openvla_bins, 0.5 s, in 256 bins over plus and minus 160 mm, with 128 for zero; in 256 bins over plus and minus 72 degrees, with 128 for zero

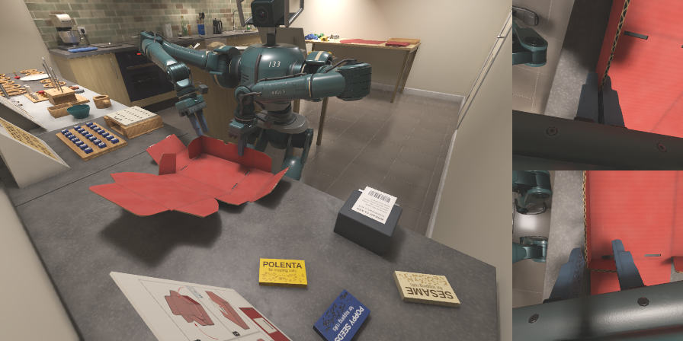R -199 -147 851, 32 88 36, -31 45 -84, 34. L -52 -68 824, -11 81 58, -49 46 -74, 3. Base. Camera 480, -1 -82 -58

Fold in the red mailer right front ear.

145 161 149 130 146 133 0 128 128 128 128 128 128 3 128 128 128
